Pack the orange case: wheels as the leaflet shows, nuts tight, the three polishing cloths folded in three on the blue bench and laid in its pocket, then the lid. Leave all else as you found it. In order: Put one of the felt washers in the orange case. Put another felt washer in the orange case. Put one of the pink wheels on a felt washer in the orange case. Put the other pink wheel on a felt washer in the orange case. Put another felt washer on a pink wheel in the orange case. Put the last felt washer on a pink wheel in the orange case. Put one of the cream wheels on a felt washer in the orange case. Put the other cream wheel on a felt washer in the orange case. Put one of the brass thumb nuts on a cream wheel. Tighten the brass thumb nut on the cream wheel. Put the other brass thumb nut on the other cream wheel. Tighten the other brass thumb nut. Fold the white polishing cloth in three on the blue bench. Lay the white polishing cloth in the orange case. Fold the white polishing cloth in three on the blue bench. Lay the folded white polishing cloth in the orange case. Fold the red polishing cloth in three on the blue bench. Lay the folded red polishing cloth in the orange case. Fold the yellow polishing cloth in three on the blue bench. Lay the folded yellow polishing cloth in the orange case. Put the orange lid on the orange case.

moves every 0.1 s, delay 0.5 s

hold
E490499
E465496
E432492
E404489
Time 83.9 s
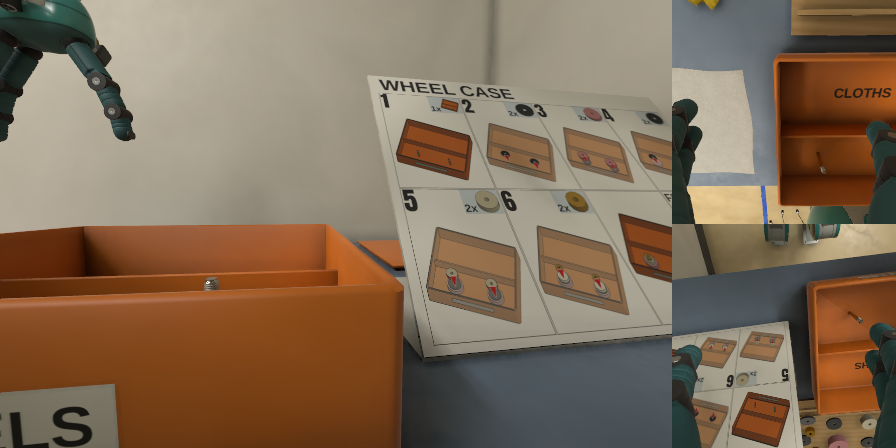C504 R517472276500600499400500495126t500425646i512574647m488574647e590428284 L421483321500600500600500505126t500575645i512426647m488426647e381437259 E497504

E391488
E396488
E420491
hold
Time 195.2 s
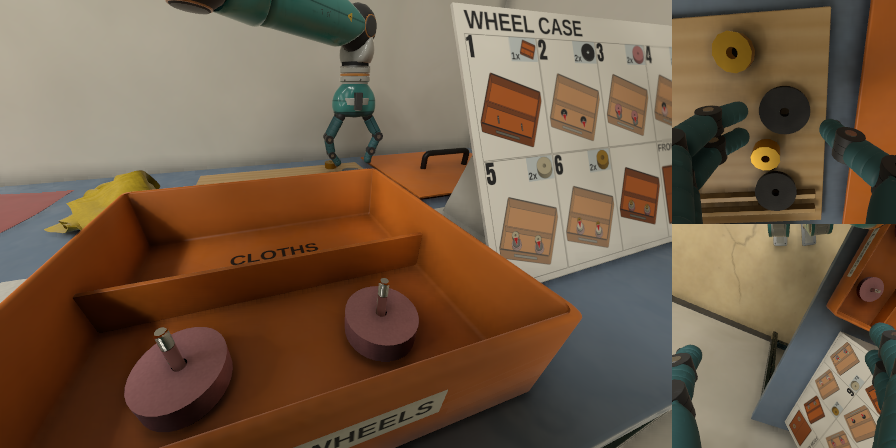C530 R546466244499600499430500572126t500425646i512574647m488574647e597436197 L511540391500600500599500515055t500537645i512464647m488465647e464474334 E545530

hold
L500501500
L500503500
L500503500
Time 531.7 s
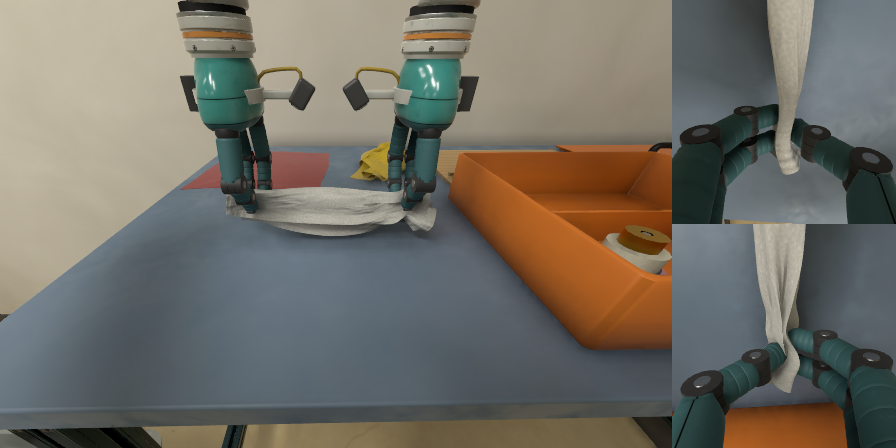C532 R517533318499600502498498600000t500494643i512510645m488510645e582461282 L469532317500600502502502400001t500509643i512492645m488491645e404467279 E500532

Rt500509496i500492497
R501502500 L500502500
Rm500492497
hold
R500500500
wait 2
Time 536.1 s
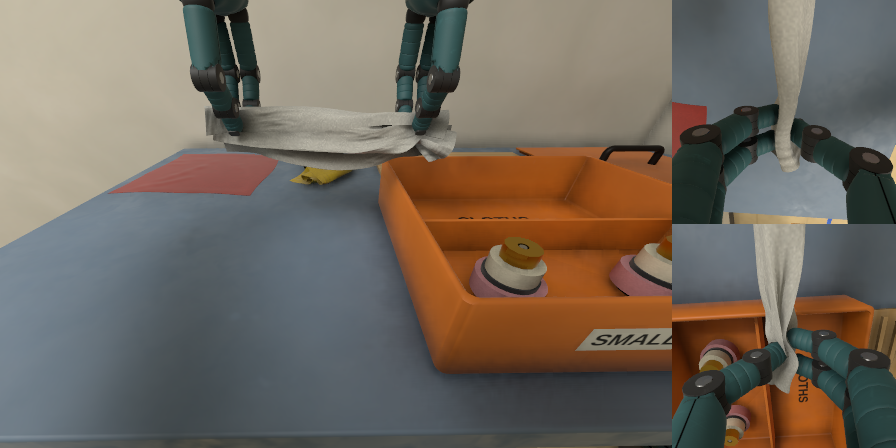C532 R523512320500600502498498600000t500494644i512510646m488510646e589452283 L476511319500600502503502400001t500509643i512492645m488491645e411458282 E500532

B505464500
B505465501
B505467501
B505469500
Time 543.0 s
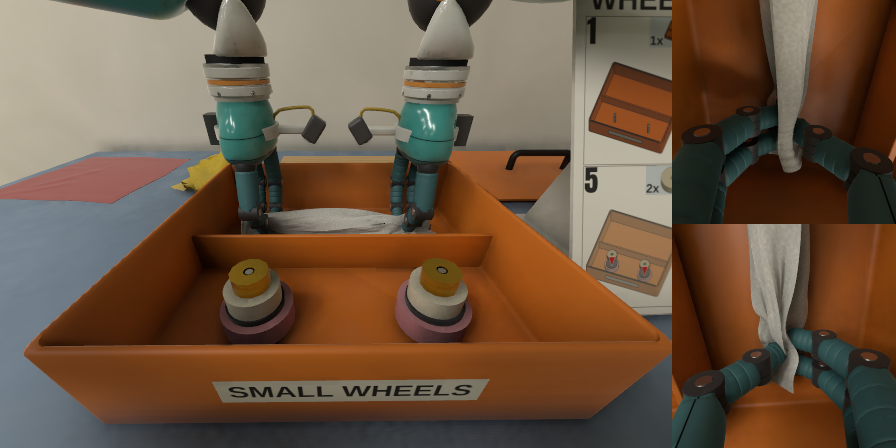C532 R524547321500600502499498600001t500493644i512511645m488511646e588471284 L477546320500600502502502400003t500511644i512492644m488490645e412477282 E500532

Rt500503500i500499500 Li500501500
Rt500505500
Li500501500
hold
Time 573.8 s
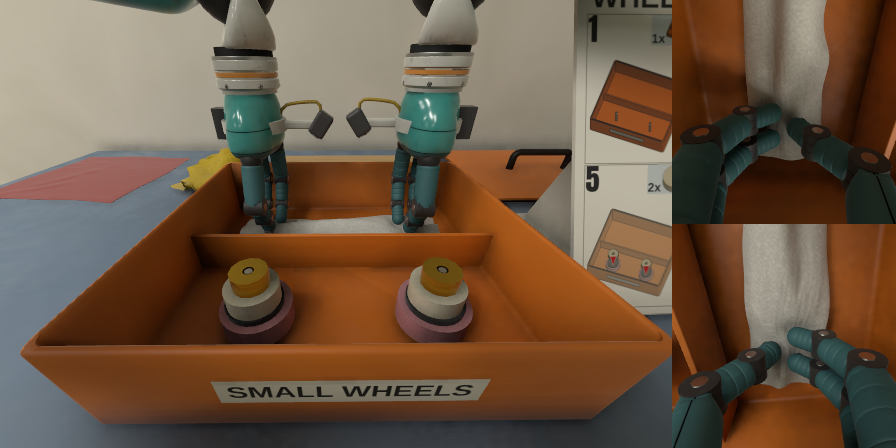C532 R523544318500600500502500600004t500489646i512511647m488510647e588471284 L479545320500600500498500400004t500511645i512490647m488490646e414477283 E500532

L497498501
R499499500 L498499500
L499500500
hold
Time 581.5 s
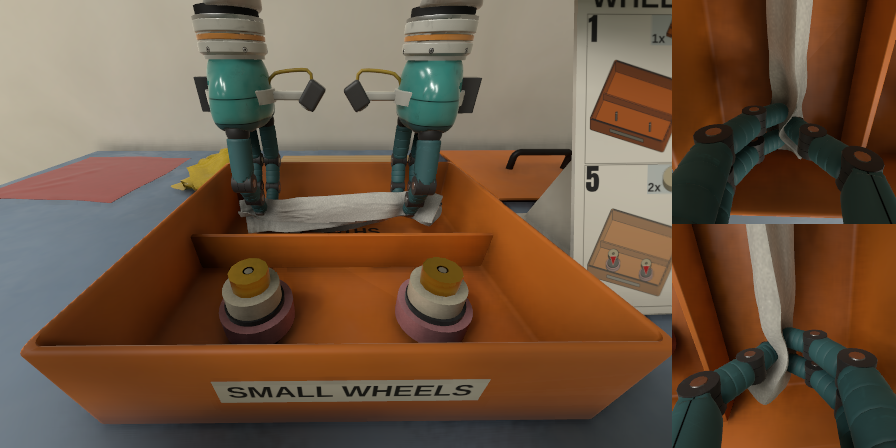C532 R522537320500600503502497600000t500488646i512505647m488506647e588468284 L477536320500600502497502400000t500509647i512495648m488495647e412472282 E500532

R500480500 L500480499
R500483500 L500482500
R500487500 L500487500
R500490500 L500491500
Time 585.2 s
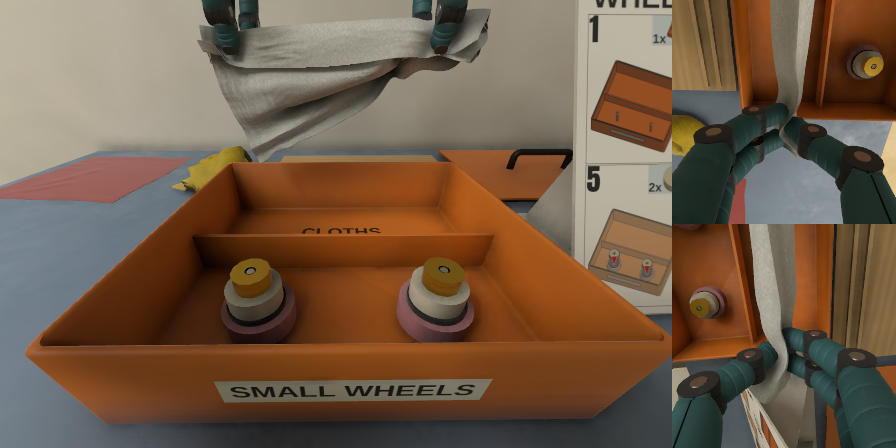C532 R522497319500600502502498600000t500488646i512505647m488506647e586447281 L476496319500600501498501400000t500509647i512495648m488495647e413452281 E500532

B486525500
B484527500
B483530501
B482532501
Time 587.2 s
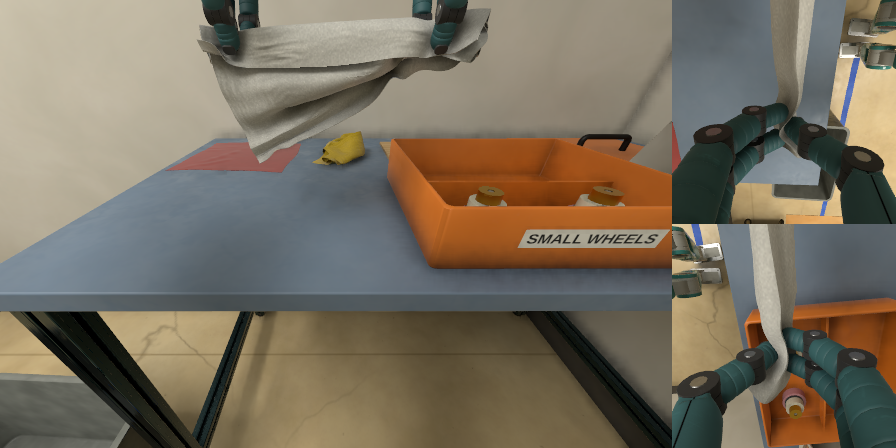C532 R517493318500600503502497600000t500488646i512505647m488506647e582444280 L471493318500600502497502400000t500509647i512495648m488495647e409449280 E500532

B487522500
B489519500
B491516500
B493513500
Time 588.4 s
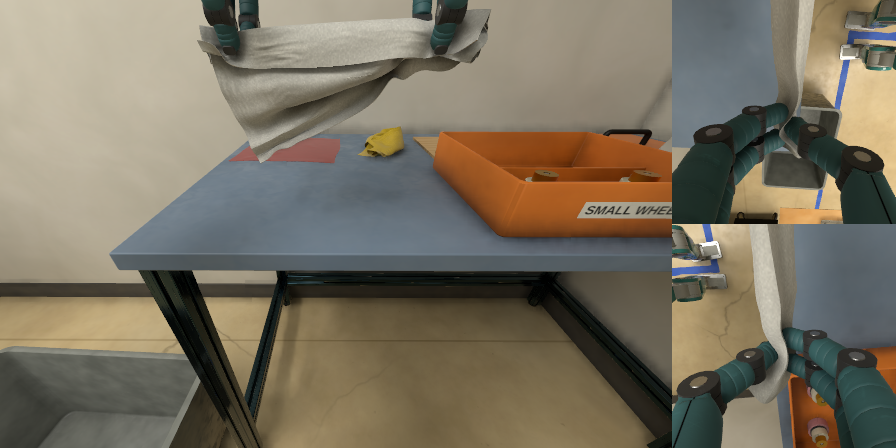C532 R523495320500600503503497600000t500488646i512505647m488506647e587446281 L477495320500600502497502400000t500509647i512495648m488495647e414451283 E500532

hold
hold
hold
hold
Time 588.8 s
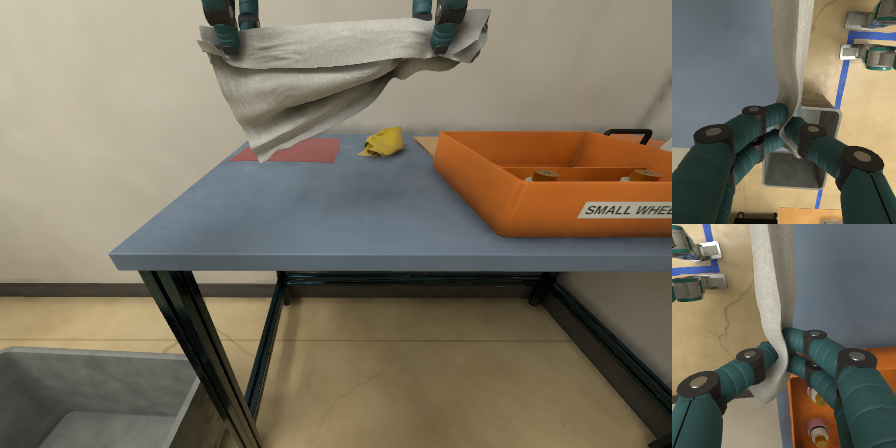C532 R523495320500600502503498600000t500488646i512505647m488506647e587445281 L478495320500600501497501400000t500509647i512495648m488495647e414451283 E500532

hold
R500502500 L500502500
R500505499 L500505499
R500509498 L500509498
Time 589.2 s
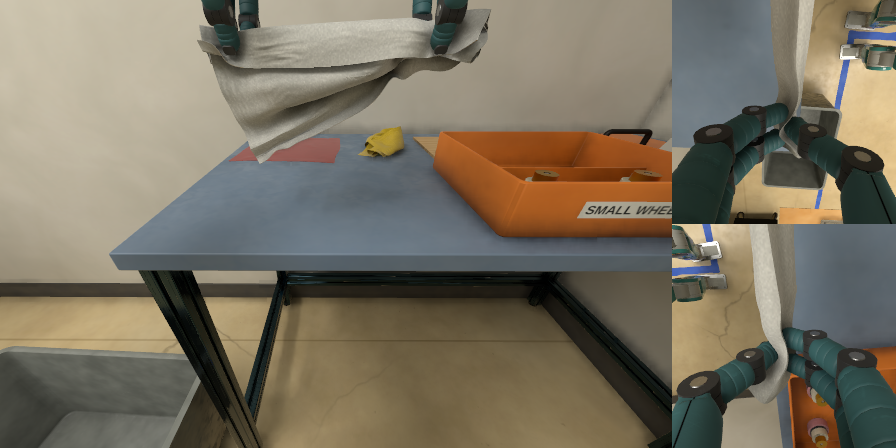C532 R523495320500600502503498600000t500488646i512505647m488506647e588445281 L478495320500600501497501400000t500509647i512495648m488495647e414451283 E500532

R500511498 L500511498
R500514498499499500500 L500513498500499500500
R501516498 L500516497
R500520497 L500520497499499500500
R500522497499500500500 L500522496
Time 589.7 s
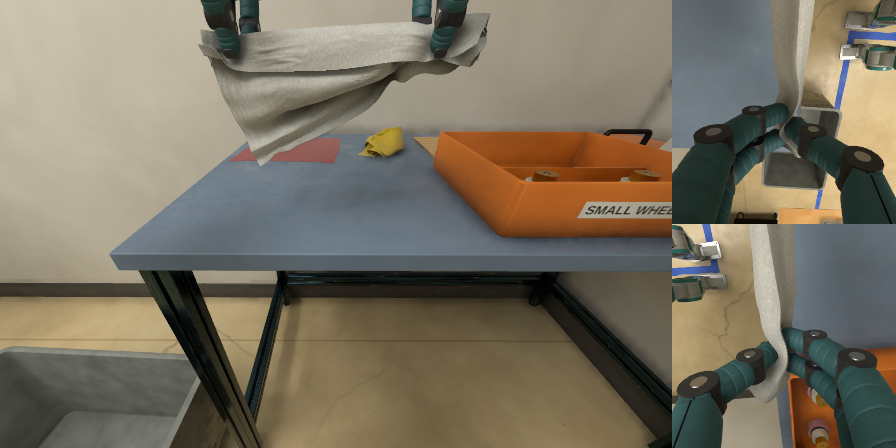C532 R523497319500600502502498600000t500488646i512505647m488506647e588447281 L478496320500600501497501400000t500509647i512495648m488495647e414452283 E500532

R500523496 L500523496
R500524496499499500500 L500523496500499500500
R500523499 L500523498
R501523502 L500523501
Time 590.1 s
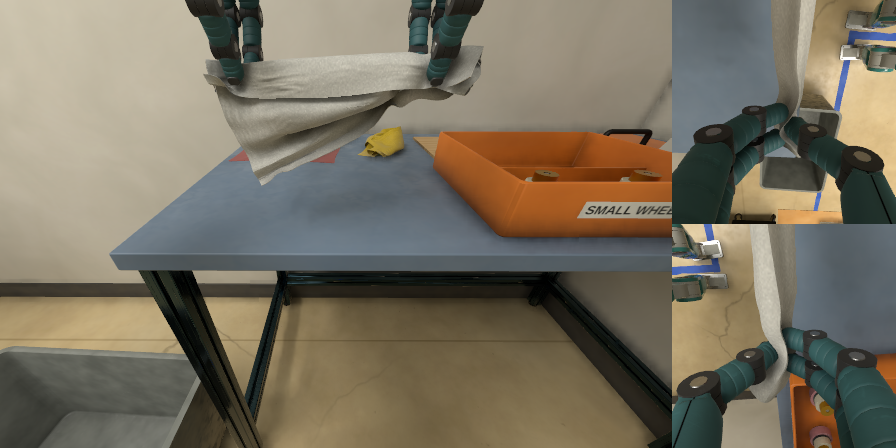C532 R523503318500600502501498600000t500488646i512505647m488506647e589450282 L478503319500600501498501400000t500509647i512495648m488495647e413455283 E500532

R501523505 L500523504
R501523508 L500523507
R500521511e496508502 L500521511
R500519513 L500519514
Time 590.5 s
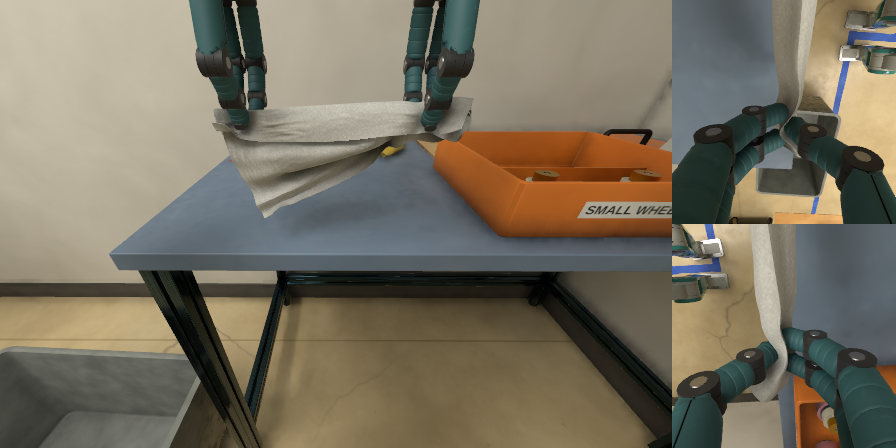C532 R523512317500600500501500600000t500488646i512505647m488506647e590454282 L478512317500600500499500400000t500509647i512495648m488495647e412459283 E500532

R501517516 L500518515
R501518516 L500519516
R500518517 L500517516500500500500
R500517517 L500517516
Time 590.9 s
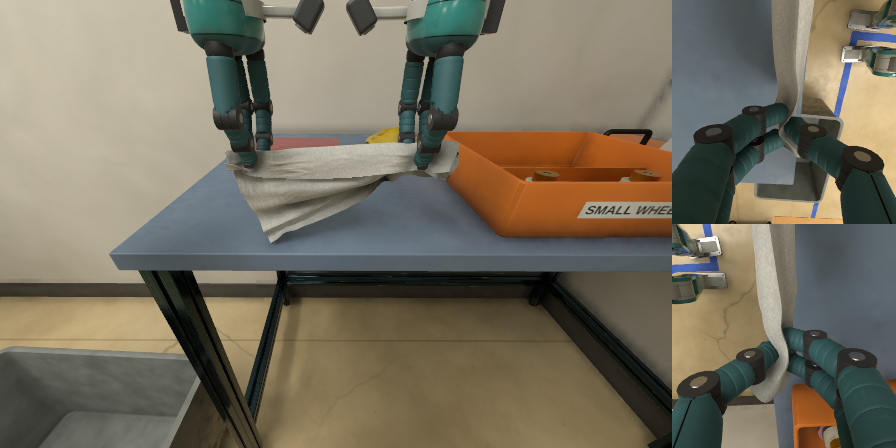C532 R524523319500600500501500600000t500488646i512505647m488506647e589460283 L478522319500600500499500400000t500509647i512495648m488495647e412465283 E500532

R500517516 L500517517
R500516516 L500516517
R501514515 L501514515500500500500
R500512513 L500512512
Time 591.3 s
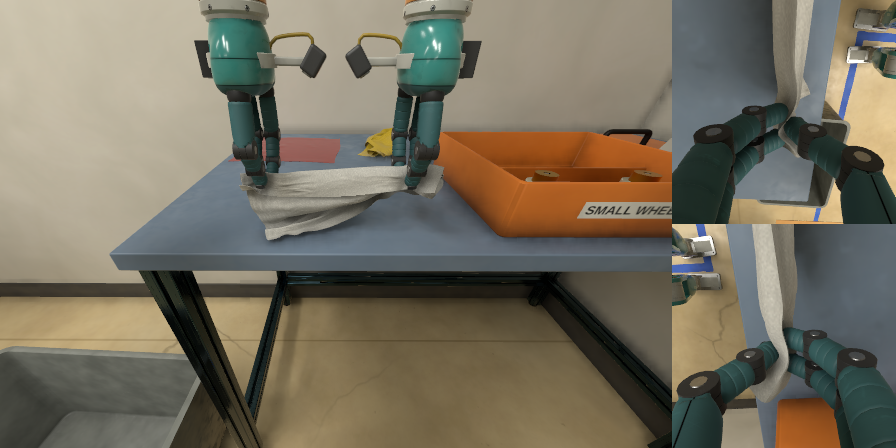C532 R524531325500600500501500600000t500488646i512505647m488506647e586464285 L478530325500600500499500400000t500509647i512495648m488495647e415469285 E500532

R500510511 L500509510
R500508509 L500508509
R500506507 L500506507
R500504504 L500504505
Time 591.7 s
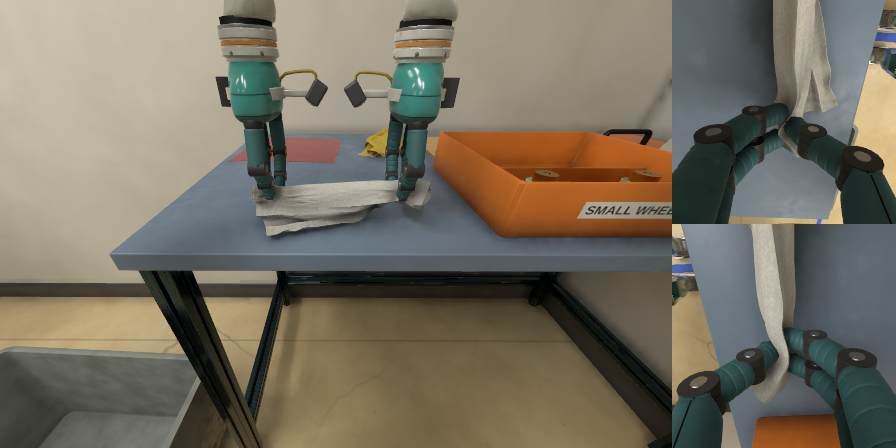C532 R524539333500600500501500600000t500488646i512505647m488506647e580470286 L478538334500600500499500400000t500509647i512495648m488495647e421474286 E500532

R500502502
hold
L499500500
hold
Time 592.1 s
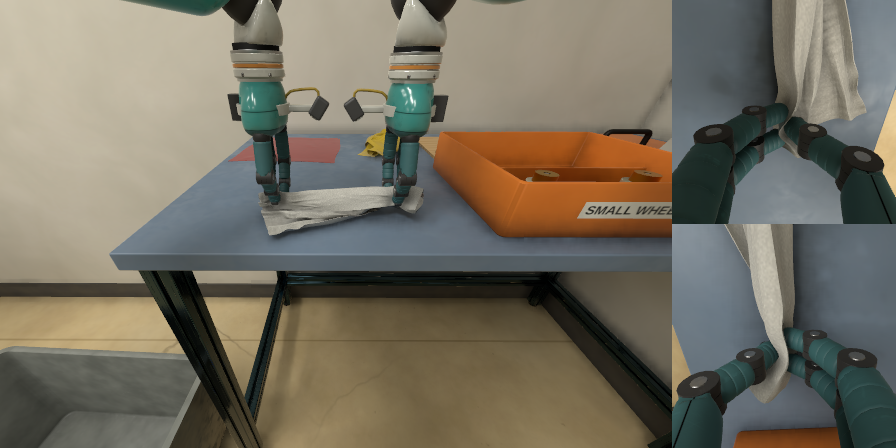C532 R524543338500600500501500600000t500488646i512505647m488506647e577473287 L478542338500600500499500400000t500509647i512495648m488495647e425476287 E500532

hold
hold
Rm500491496
Rt500508496i500494497m500494497
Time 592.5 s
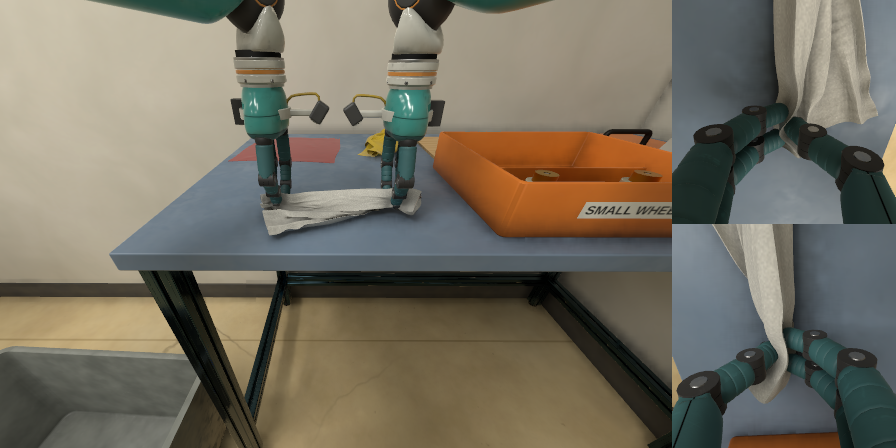C532 R524544339500600500500500600000t500488646i512505647m488506647e576473287 L478543339500600500499500400000t500509647i512495648m488495647e425476287 E500532

Rt500500498i500504499m500504499
Rt500492499i500514499m500513499
Rt500490500i500516500m500515500
Rt500490500i500514500
Rt500495500i500507500
Rm500502500
hold
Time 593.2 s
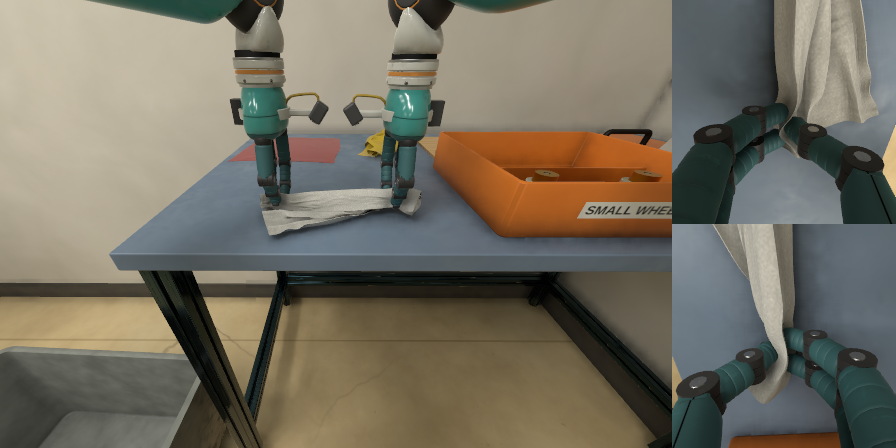C532 R524544339500600500500500600002t500488645i512507647m488508646e576473287 L478543339500600500499500400000t500509647i512495648m488495647e425476287 E500532

hold
hold
hold
hold
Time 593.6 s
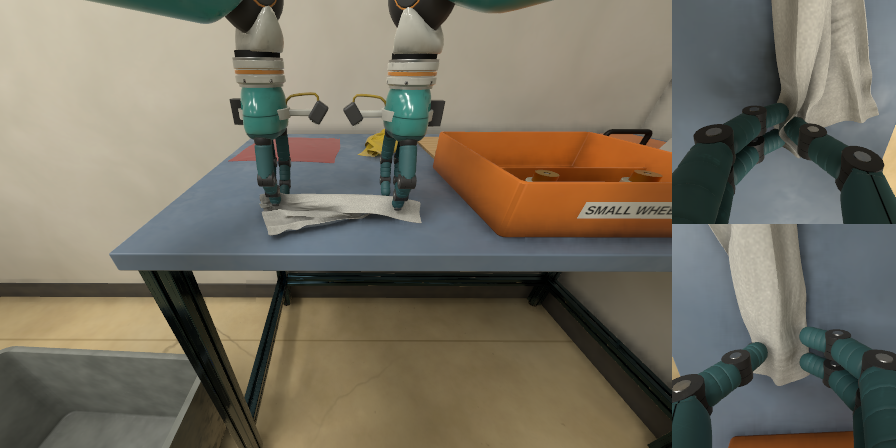C532 R524544339500600500501500600027t500478645i512521646m488521646e576473287 L478543339500600500499500400000t500509647i512495648m488495647e425476287 E500532

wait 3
Rt500504500i500496500m500495500
hold
Ri500496500
Rt500504500i500496500m500495500
Rt500504500i500496500m500495500
Ri500496500m500495500
Rt500504500i500496500m500495500
Rt500504500i500496500m500495500
Ri500496500m500495500
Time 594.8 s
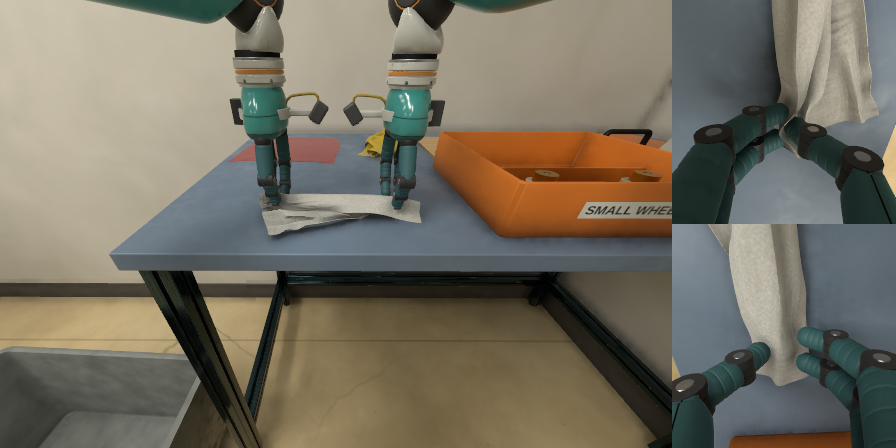C532 R524544339500600500500500600019t500481645i512518646m488517646e576473287 L478543339500600500499500400000t500509647i512495648m488495647e425476287 E500532

Rt500504500i500496500m500495500
Rt500504500i500495500m500495500
Rm500495500
Rt500504500i500495500m500495500
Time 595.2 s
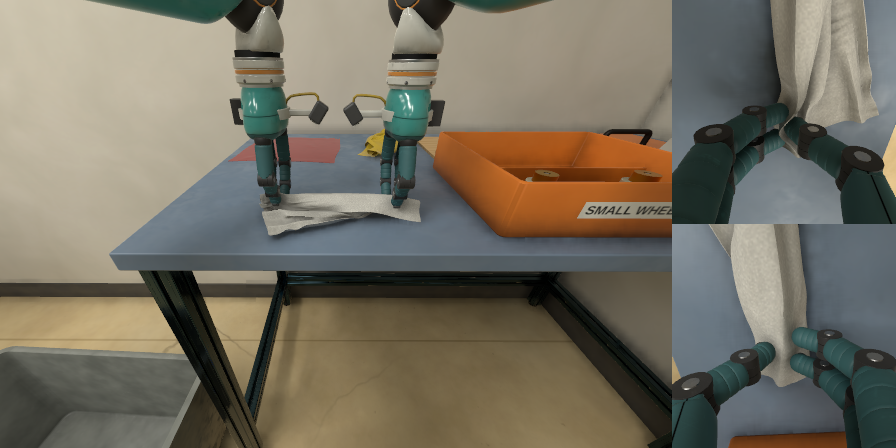C532 R524544339500600500500500600010t500485645i512514646m488511647e576473287 L478543339500600500499500400000t500509647i512495648m488495647e425476287 E500532

Rt500504500i500495500m500495499
Rt500505500i500495500m500496499
Rt500506500i500494500
Rt500503499i500498499
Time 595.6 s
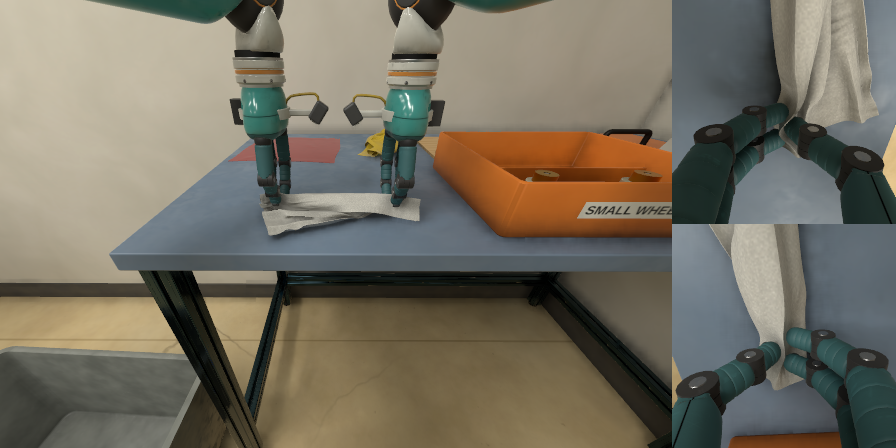C532 R524544339500600500500500600000t500490645i512509647m488506647e576473287 L478543339500600500499500400000t500509647i512495648m488495647e425476287 E500532

Rt500507496i500494497m500492497
Rt500511495i500491496m500489496
hold
hold
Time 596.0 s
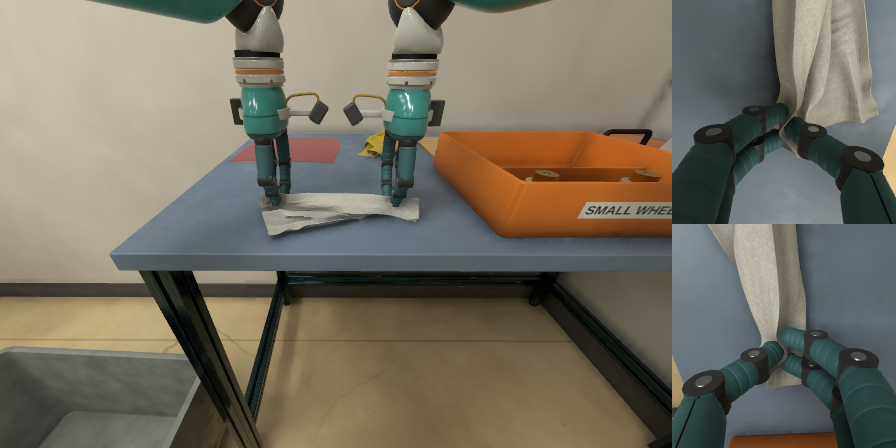C532 R524544339500600500500500600000t500491646i512505647m488504648e576473287 L478543339500600500499500400000t500509647i512495648m488495647e425476287 E500532

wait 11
R500498500t500512495i500491496m500490495 L500498500
R500496500t500513494m500489495 L500496500
R500493499 L500493499
R500491498 L500491498
R500487496 L501487496
R500483493 L501483494
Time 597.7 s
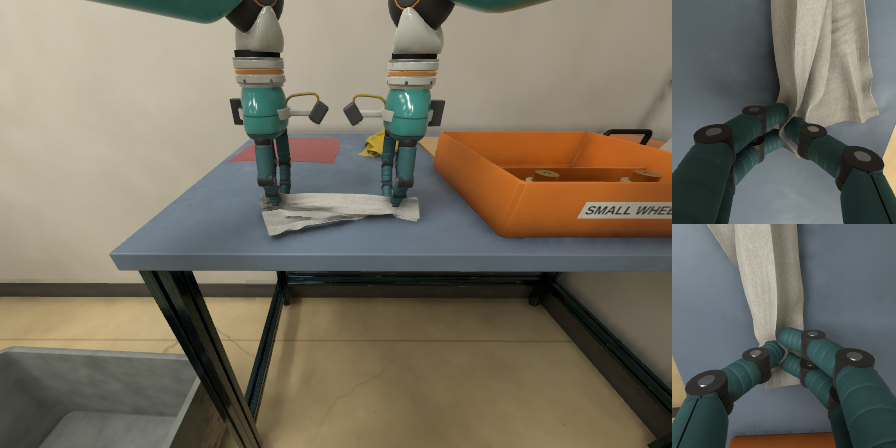C532 R524544339500600500500500600000t500492647i512504647m488503648e576473287 L478543339500600500499500400000t500509647i512495648m488495647e425476287 E500532

R500479491e508485499 L500479491
R500477489e509484498 L499476489
R500476487e509485497 L500475488
R500474487 L500475487
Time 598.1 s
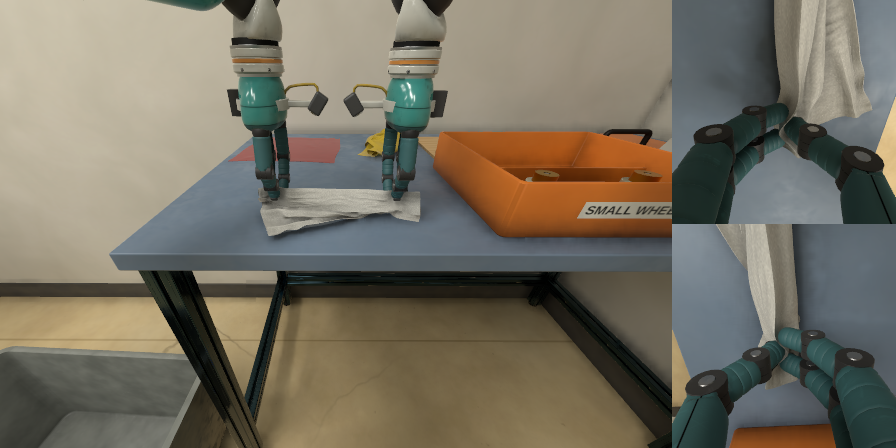C532 R524541338500600500501500600000t500492647i512504647m488503648e577471287 L478539338500600500499500400000t500509647i512495648m488495647e424475287 E500532

R500477488 L500477487
R500481489 L500480489
R499484491 L500484491
R500488493 L500488493
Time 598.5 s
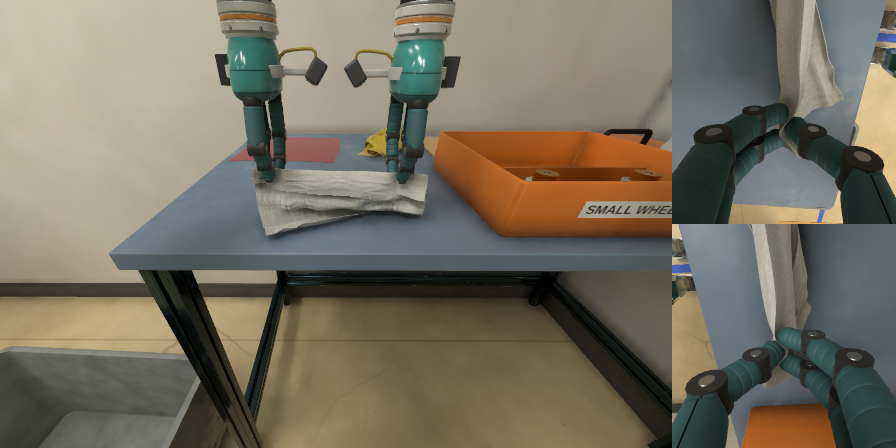C532 R524530333500600501501499600000t500492647i512504647m488503648e582464286 L478528334500600500499500400000t500509647i512495648m488495647e420468286 E500532

R500494496 L500493496
hold
R500500500
hold
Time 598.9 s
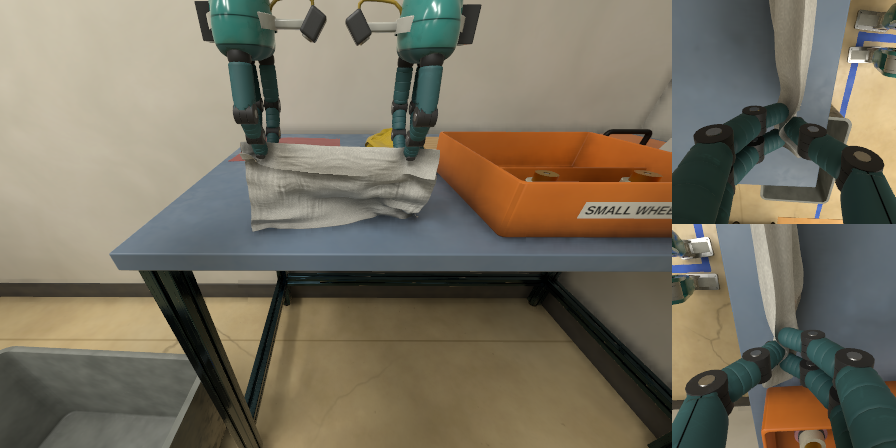C532 R524522329500600501501499600000t500492647i512504647m488503648e584460285 L478520329500600500499500400000t500509647i512495648m488495647e418465285 E500532

hold
hold
hold
R500500500
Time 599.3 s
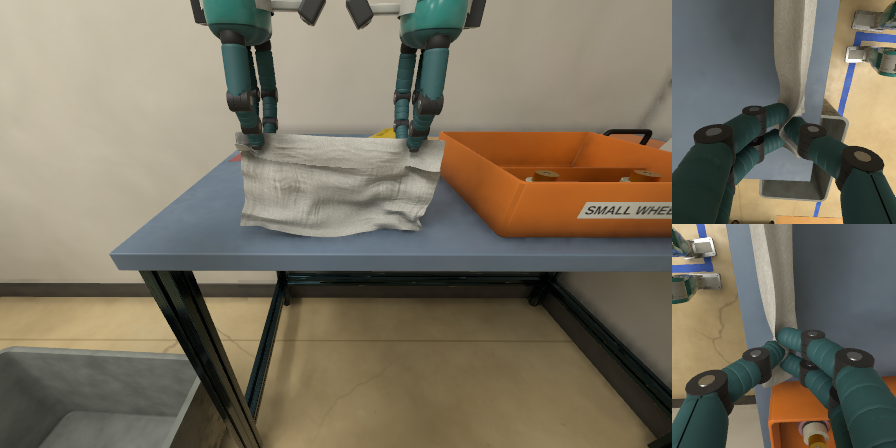C532 R524519327500600500501500600000t500492647i512504647m488503648e585459285 L478518327500600500499500400000t500509647i512495648m488495647e417463285 E500532

hold
R500499499 L500500499
R500499497 L500499497
R500498495 L500499495
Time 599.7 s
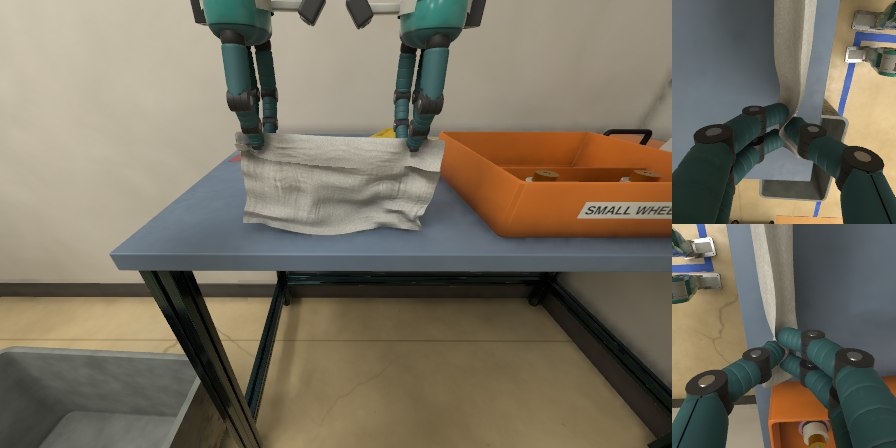C532 R524519327500600500501500600000t500492647i512504647m488503648e585459284 L478518327500600500499500400000t500509647i512495648m488495647e417463285 E500532

R500498493 L500498494
R500498492 L500498492
R499497490 L500497489
R499497488 L499498487500499500500
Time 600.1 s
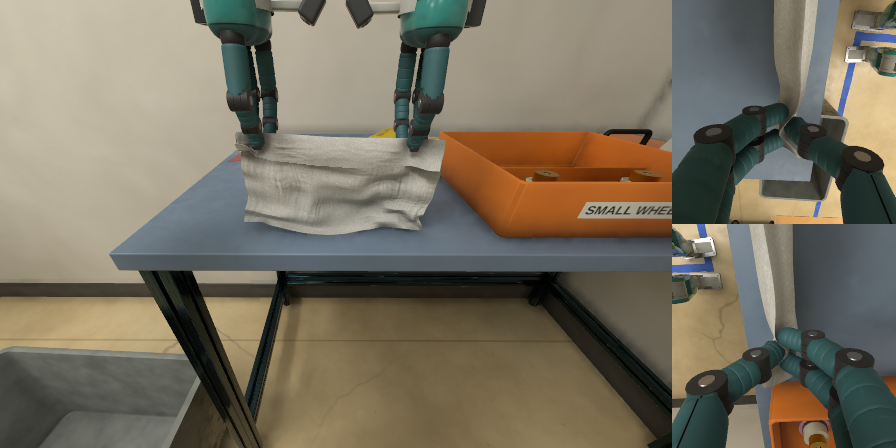C532 R524519327500600500501500600000t500492647i512504647m488503648e585458284 L478518327500600500499500400000t500509647i512495648m488495647e417463285 E500532

R499497486499499501500 L499498486
R500498484 L500499484
R500501482500500500500 L500501483
R500504481 L500504482500500499500
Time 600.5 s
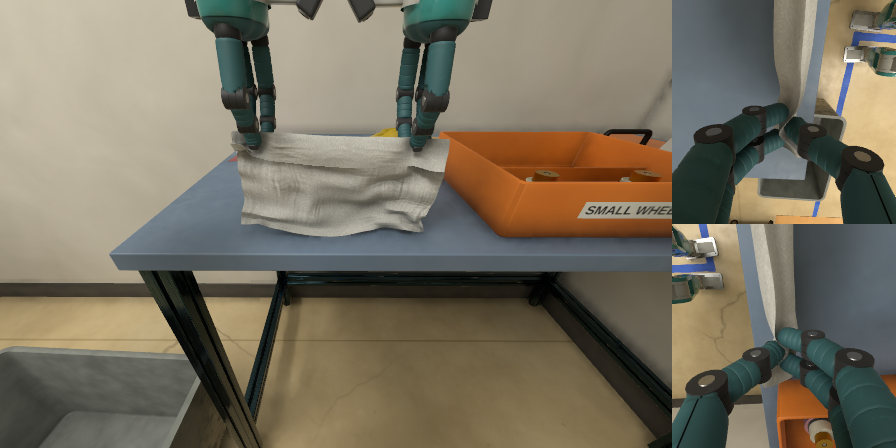C532 R524518324500600500501500600000t500492647i512504647m488503648e587458284 L478517324500600500499500400000t500509647i512495648m488495647e415463284 E500532

R500505481e507498497 L500505481
R500506483 L500506483500500500500
R500508486 L500508486
R500511491 L500512491
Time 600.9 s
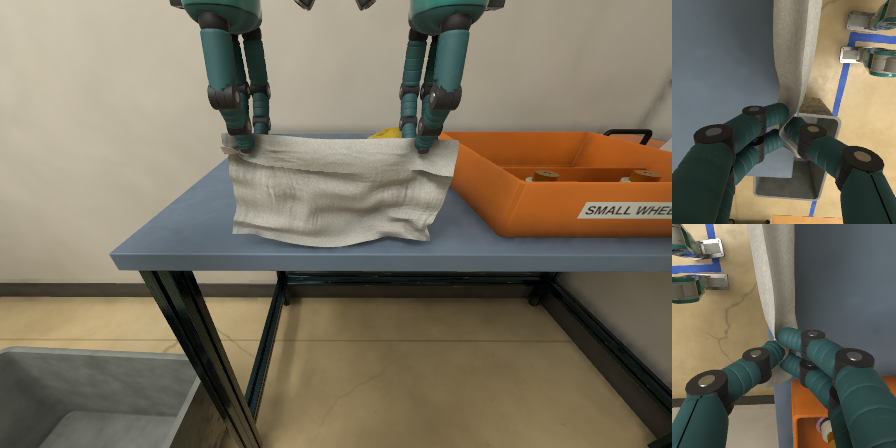C532 R523517317499600500500500600000t500492647i512504647m488503648e589457283 L478516317500600500500500400000t500509647i512495648m488495647e412462283 E500532

R500515496 L500515497
R500516502 L500516502
R500514508 L500515507
R500512512 L501513512
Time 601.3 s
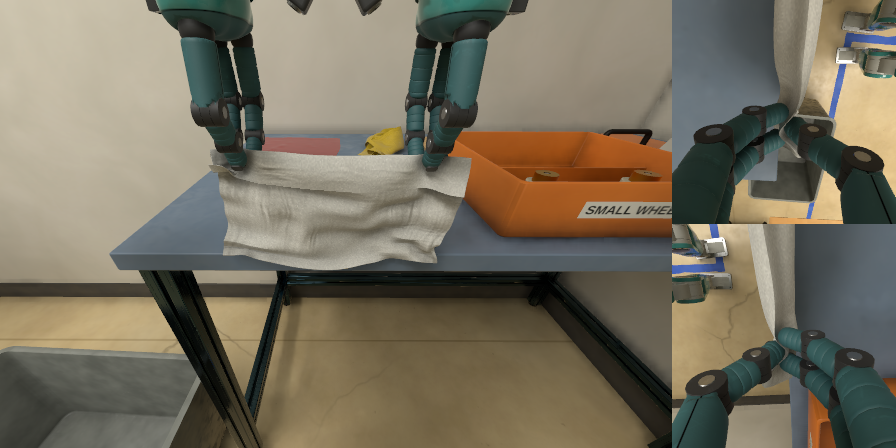C532 R523519309500600500500500600000t500492647i512504647m488503648e593457281 L478519309500600500500500400000t500509647i512495648m488495647e408463282 E500532

R500510515 L500510516
R500509517 L500509517
R500510518 L500510517
R501511517 L500511516
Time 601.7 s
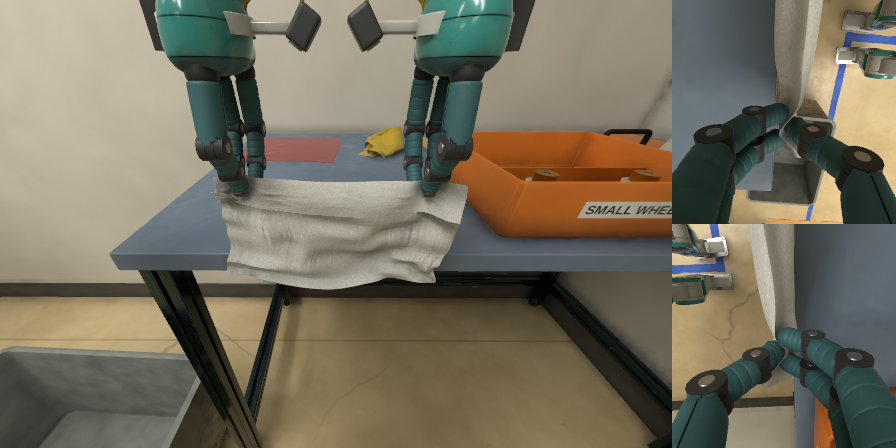C532 R523526309500600500500500600000t500492647i512504647m488503648e593461282 L478526309500600500500500400000t500509647i512495648m488495647e408467282 E500532

R500511515 L500512516
R500512515 L500512515
R500512515 L500512515
R501512514 L500512514
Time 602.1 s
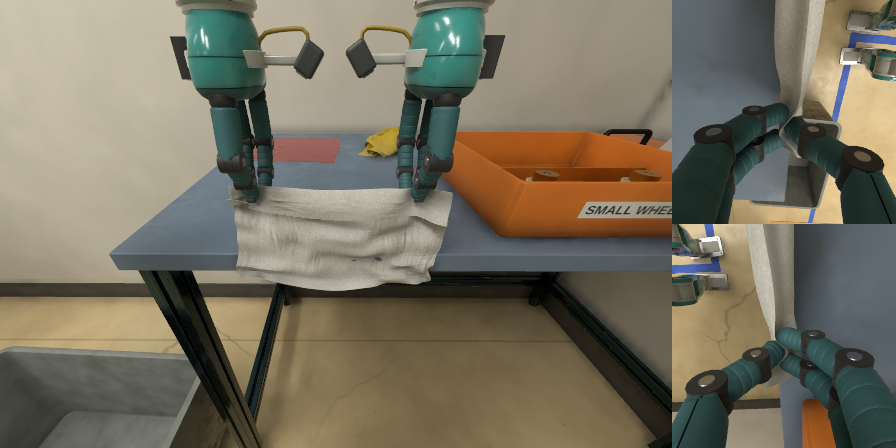C532 R523530315500600499500501600000t500492647i512504647m488503648e591463283 L478530315500600500500500400000t500509647i512495648m488495647e410469283 E500532

R500511513 L500512512
R500510511 L500511510
R500509509 L499509509
R500508507 L499508508
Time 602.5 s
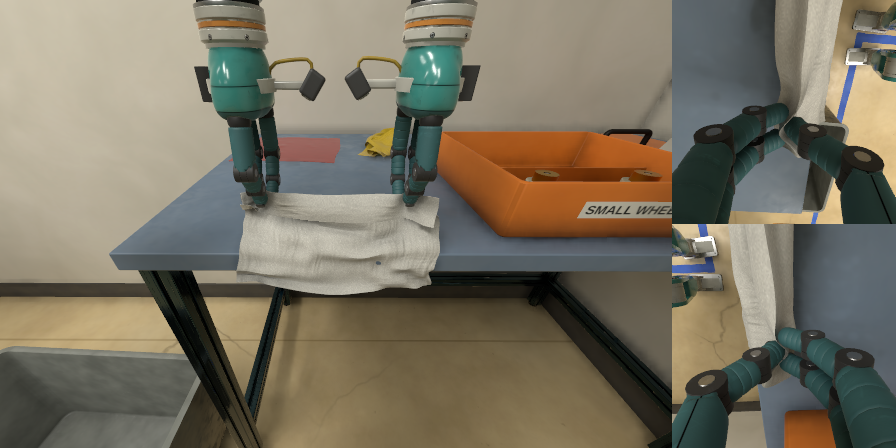C532 R523536323500600499500501600000t500492647i512504647m488503648e587467284 L478536323500600500500500400000t500509647i512495648m488495647e414473284 E500532

R500507506 L500507506
R500505505 L501505505
R499504504 L500504504
R499503502
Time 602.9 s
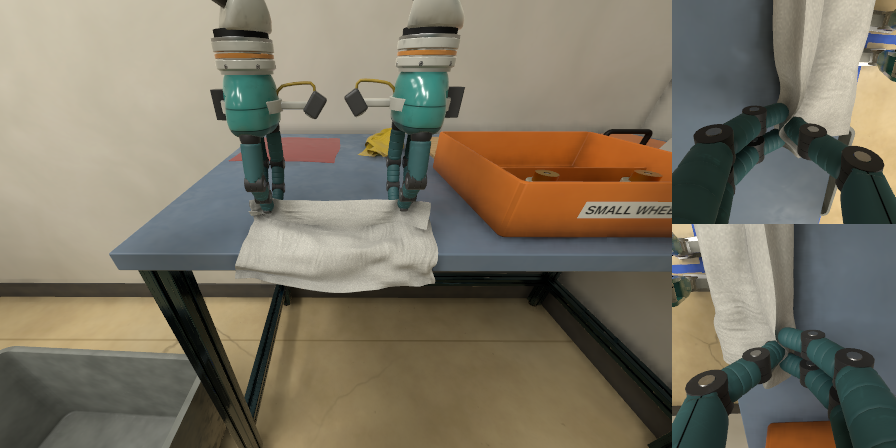C532 R523541328500600500500500600000t500492647i512504647m488503648e584470285 L478540328500600500500500400000t500509647i512495648m488495647e417475285 E500532

R500501501e499497500 L500501500
hold
hold
L500501500
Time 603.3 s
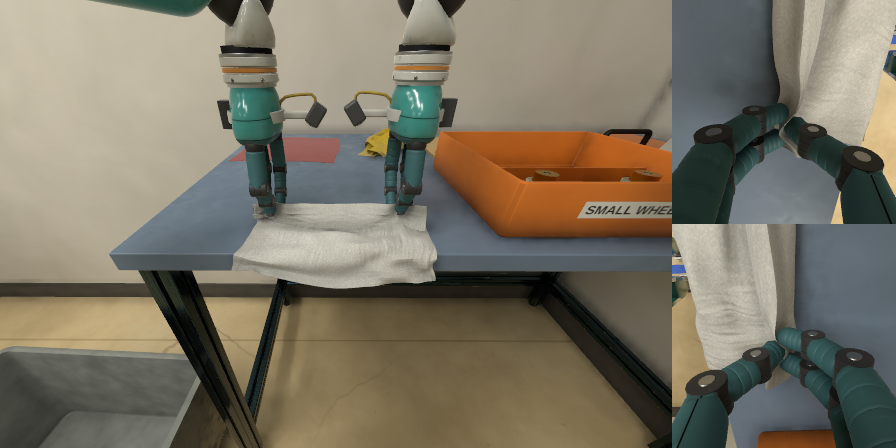C532 R523543330500600500500500600000t500492647i512504647m488503648e583472286 L478543330500600500500500400000t500509647i512495648m488495647e418476285 E500532

hold
R500500500
R500501500 L500500498
R500501501 L500501497
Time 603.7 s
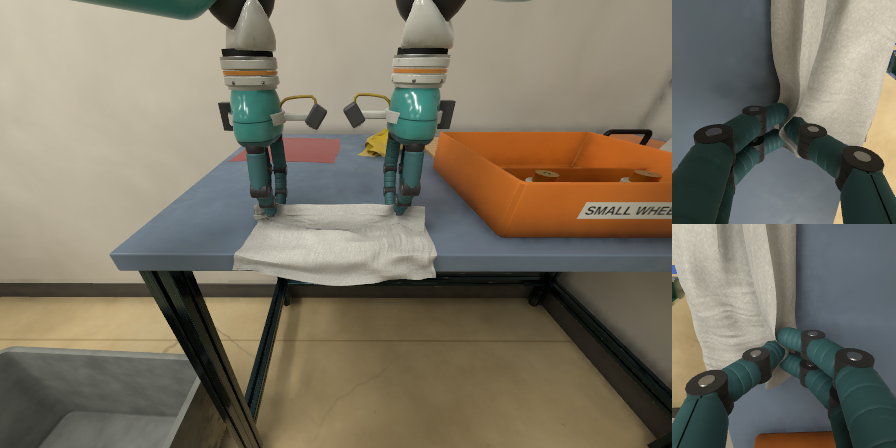C532 R523543330500600500500500600000t500492647i512504647m488503648e582471286 L478543330500600500500500400000t500509647i512495648m488495647e418477285 E500532

R500502501 L500502496
R500502501 L500502496
R500502501 L500502497
R500501501 L499501498
hold
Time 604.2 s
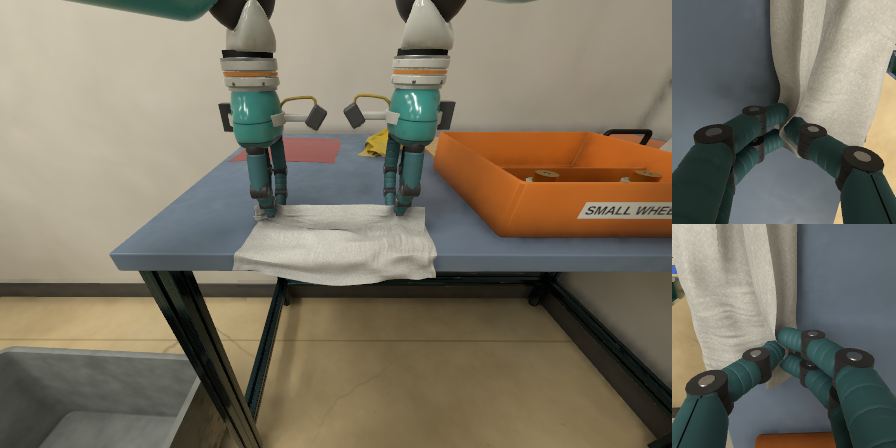C532 R523544330500600500500500600000t500492647i512504647m488503648e582471286 L478543330500600500500500400000t500509647i512495648m488495647e418477285 E500532

hold
hold
Rt500509495i500495497m500493496 Lt500491495i500507496m500506497
Rt500495498i500508499m500508499 Lt500504498i500493498m500493499
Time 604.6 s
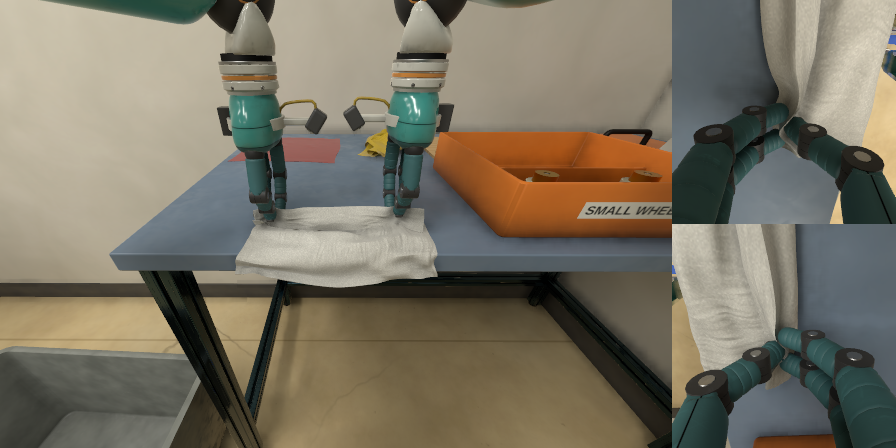C532 R523544331500600500500500600000t500492647i512504647m488503648e582472286 L478544329500600500500500400000t500509647i512495648m488495647e417477285 E500532

Rt500482499i500521499m500522499 Lt500517499i500480499m500480500
Rt500478500i500524500m500523499 Lt500521500i500476499m500477500
Ri500520500m500521499 Lt500518500m500481500
Ri500510500m500511500 Lt500509500m500490500
Li500496500m500496500
Lm500499500
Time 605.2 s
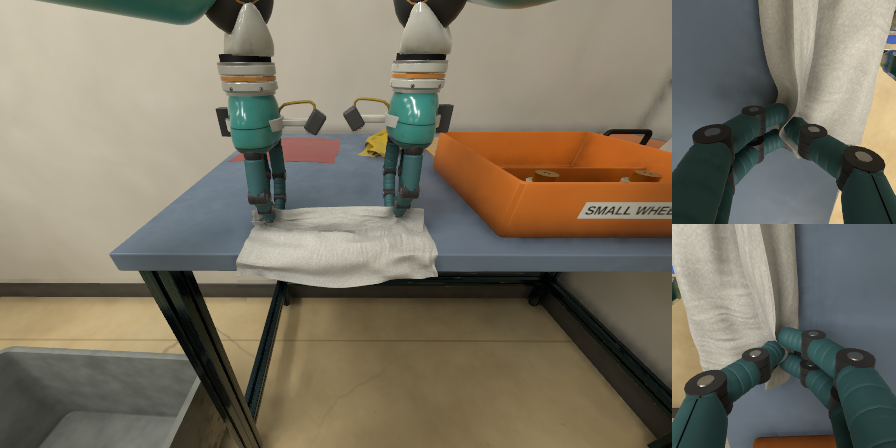C532 R523545331500600500500500600000t500491645i512506646m488505647e582472286 L478544328500600500500500400000t500510645i512493647m488492646e417477285 E500532

hold
hold
hold
hold
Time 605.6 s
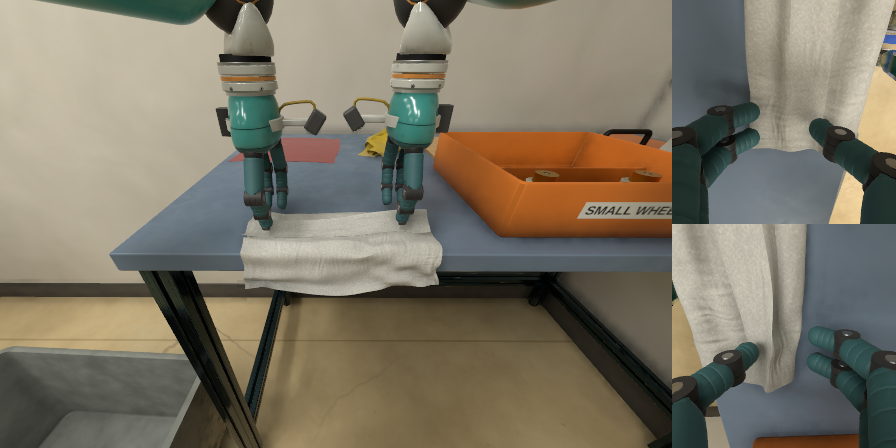C532 R523545331500600500500500600040t500471646i512528647m488527646e582472286 L478544328500600500500500400040t500529645i512472646m488472647e417477285 E500532

R500499500 L500499500
R500498500 L500498500
R500495500 L500495500
R500492500 L500492500
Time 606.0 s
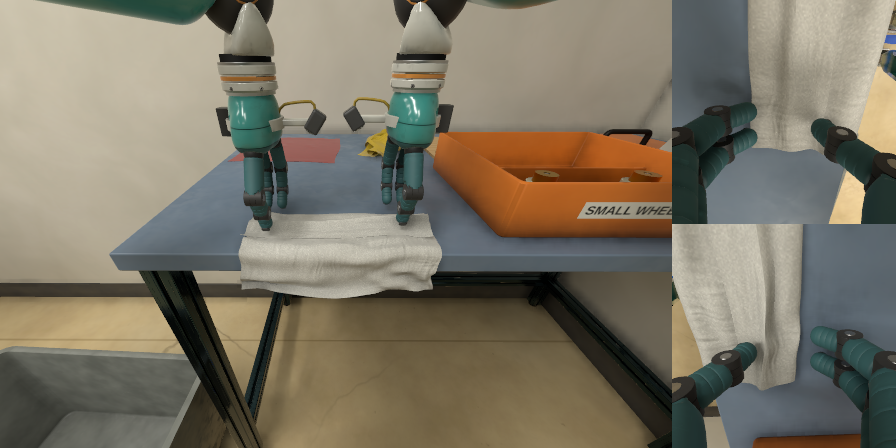C532 R523545331500600500500500600042t500470646i512528647m488529647e582472286 L478544328500600500500500400042t500530646i512471646m488471647e417477285 E500532

R500489500 L500489500
R500487500 L500487499
R500490500 L501490500
hold
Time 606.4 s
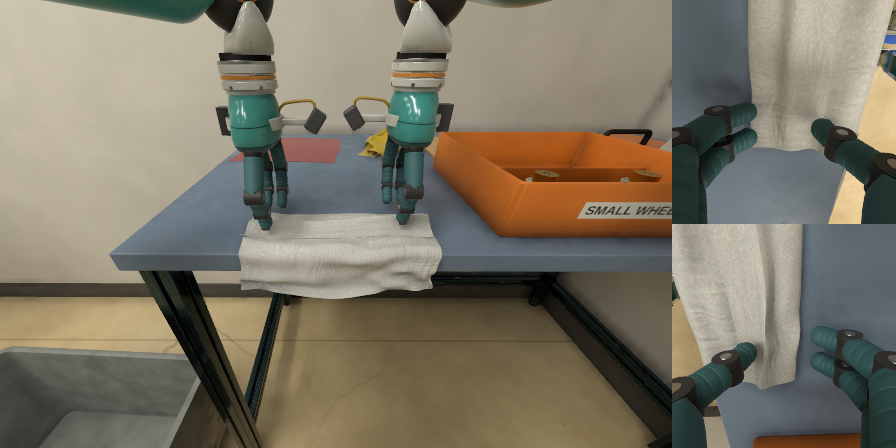C532 R523544331500600500500500600042t500470646i512528647m488529647e582471286 L478544328500600500500500400042t500530646i512471646m488471647e417476285 E500532

R500500500 L500500500
hold
hold
hold
